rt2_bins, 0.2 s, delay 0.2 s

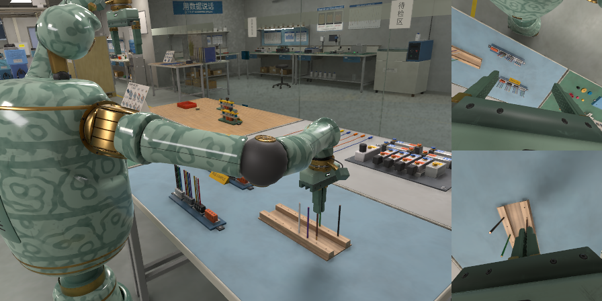R 462 -513 939, 0 -1 -100, -97 23 0, 4. L 333 103 1369, 0 0 -100, 0 100 0, 110. Base. Camera -286 -863 1405, 70 63 -34, 66 -75 -6

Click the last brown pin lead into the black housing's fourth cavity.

0 127 134 163 128 128 128 255 128 128 128 128 128 128 0 128 128 128
